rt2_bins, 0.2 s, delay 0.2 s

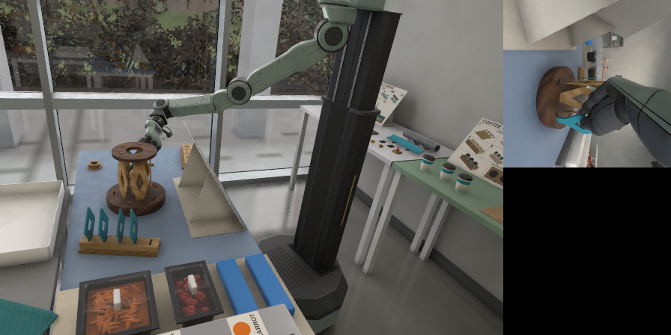R 754 -239 887, 77 9 -64, -2 99 12, 0, tips 19 48 149, 30 66 150, 7 66 150, -14 52 67. Base. Camera 1070 973 1486, -52 -73 -44, -84 54 11

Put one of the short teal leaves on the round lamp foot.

0 127 130 128 128 128 128 255 128 128 128 128 128 128 128 128 128 128 128 128 128 128 128
